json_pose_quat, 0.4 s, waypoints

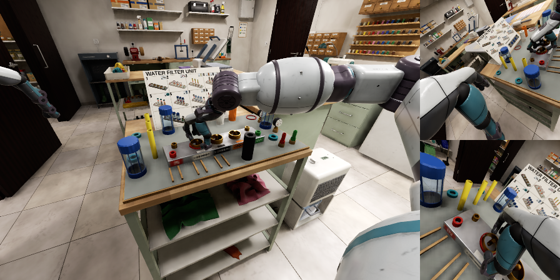R 672 -369 51, 0 0 -100, 100 1 0, 31, tips 24 23 135, 24 93 138, 9 56 79. L 797 49 226, 0 -1 -100, -65 76 -1, 119, tips 21 14 152, 30 -130 154, 6 -130 154. Camera 245 -59 391, 64 -56 -52, -66 -75 0
{"right": {"position": [0.672, -0.369, 0.051], "rotation": [0.001, -0.703, -0.711, -0.002], "gripper": 0.031, "thumb": [0.024, 0.023, 0.135], "index": [0.024, 0.093, 0.138], "middle": [0.009, 0.056, 0.079]}, "left": {"position": [0.797, 0.049, 0.226], "rotation": [0.001, 0.349, -0.937, 0.005], "gripper": 0.119, "thumb": [0.021, 0.014, 0.152], "index": [0.030, -0.130, 0.154], "middle": [0.006, -0.130, 0.154]}}

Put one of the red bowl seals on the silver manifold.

{"right": {"gripper": 0.029, "thumb": [0.024, 0.024, 0.136]}}
